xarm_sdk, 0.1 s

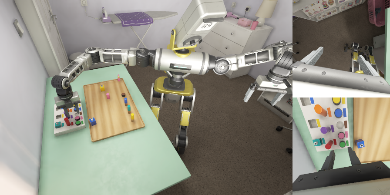R 367 -559 123, 0 -1 -100, -61 79 -1, 41. L 282 372 297, 0 0 -100, 0 -100 0, 110. Base. Camera 892 -84 781, -74 -10 -67, -15 99 3
right.set_servo_cartesian([366.7, -559.5, 122.9, -179.6, 0.0, -142.6])
right.set_gripper_position(318)
left.set_servo_cartesian([282.3, 372.3, 296.9, -180.0, 0.0, 0.0])
left.set_gripper_position(850)
base.move(0.0, 0.0, 0.0)

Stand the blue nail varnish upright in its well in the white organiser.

right.set_servo_cartesian([347.9, -512.4, 118.9, -180.1, 0.2, -140.1])
